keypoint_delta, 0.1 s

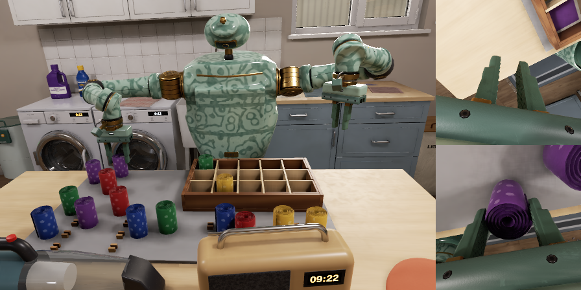R -370 428 974, 0 100 0, -100 0 7, 48. L 351 291 856, -1 100 0, -66 0 75, 20. Base. Camera 504, -2 37 93, 100 4 0

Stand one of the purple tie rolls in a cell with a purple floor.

R515474494495501500506501499 L500500500 B500500500
